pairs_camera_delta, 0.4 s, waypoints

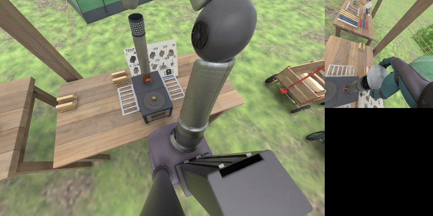R -107 -387 354, 0 44 90, -98 -17 8, 66, tips 15 5 124, 24 88 125, 6 84 125, -10 43 56, -22 42 51. Base. Camera 802, 0 -44 -90

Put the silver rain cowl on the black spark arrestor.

position x=+4 y=+7 z=+10 rotation rx=-1.1 ry=+4.0 rz=-1.9 grip=-15 thumb thumb_x=+1 thumb_y=+15 thumb_z=-1 index index_x=-1 index_y=-11 index_z=+0 middle middle_x=+0 middle_y=-2 middle_z=+0 ring ring_x=+0 ring_y=+0 ring_z=+0 little little_x=+0 little_y=+0 little_z=+0 | base forward=+0 left=+0 turn_left=+0.0
